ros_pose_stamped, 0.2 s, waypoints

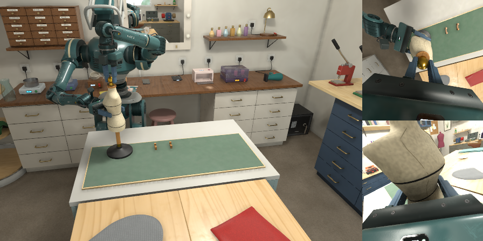R 551 182 235, 45 89 -5, 89 -45 0, 72. L 546 176 388, 0 -1 -100, 27 96 -1, 27. Base. Camera 1579 573 730, -89 -7 -45, -9 100 0
right_pose: {position: {x: 0.5512, y: 0.1816, z: 0.2348}, orientation: {x: -0.616, y: -0.382, z: -0.587, w: 0.361}}
right_gripper: {position: 0.0723}
left_pose: {position: {x: 0.5464, y: 0.1762, z: 0.3880}, orientation: {x: 0.135, y: 0.991, z: -0.003, w: 0.002}}
left_gripper: {position: 0.0267}
base: {forward: 0.0000, left: 0.0000, turn_left: 0.000}

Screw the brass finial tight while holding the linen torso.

right_pose: {position: {x: 0.5514, y: 0.1813, z: 0.2347}, orientation: {x: -0.617, y: -0.382, z: -0.586, w: 0.361}}
right_gripper: {position: 0.0669}
left_pose: {position: {x: 0.5465, y: 0.1752, z: 0.3870}, orientation: {x: 0.136, y: 0.991, z: -0.003, w: 0.002}}
left_gripper: {position: 0.0417}
base: {forward: 0.0000, left: 0.0001, turn_left: 0.000}
